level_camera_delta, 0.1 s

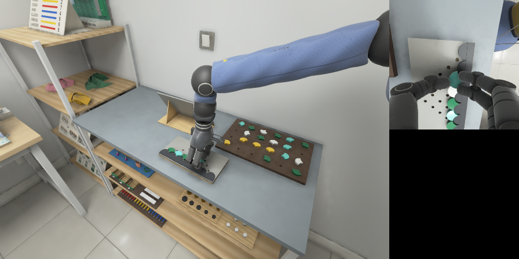R 24 584 520, -3 100 -4, -56 -5 -83, 14, tips 0 -20 159, 15 17 161, -15 17 160. Camera 629, 0 62 78, 100 0 0

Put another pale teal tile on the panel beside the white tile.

R503505500501501498486t500503499i500497499m500497498
